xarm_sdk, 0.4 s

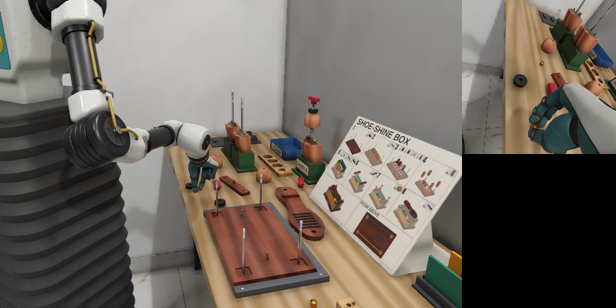R 281 -286 58, -4 14 -99, 96 27 0, 5, tips 16 37 125, 24 55 125, 6 58 126, -10 42 56, -22 42 51. Base. Camera -566 -940 536, 80 50 -33, 53 -85 -1
arm.set_servo_cartesian([281.5, -285.8, 58.0, 179.8, -8.2, 105.8])
arm.set_gripper_position(42)
arm.move_thumb(15.6, 37.1, 124.7)
arm.move_index(23.7, 55.5, 125.0)
arm.move_middle(5.6, 58.4, 125.9)
arm.move_ring(-10.0, 42.3, 56.0)
arm.move_little(-21.7, 41.8, 50.7)
base.move(0.0, 0.0, 0.0)

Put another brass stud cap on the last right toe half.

arm.set_servo_cartesian([338.7, -281.8, 79.2, 179.9, -8.1, 98.3])
arm.set_gripper_position(0)
arm.move_thumb(15.5, 49.1, 120.6)
arm.move_index(22.7, 51.2, 124.0)
arm.move_middle(5.6, 50.4, 121.9)
arm.move_ring(-10.1, 43.4, 55.6)
arm.move_little(-21.3, 41.8, 50.6)
base.move(-0.1, 0.0, 0.0)
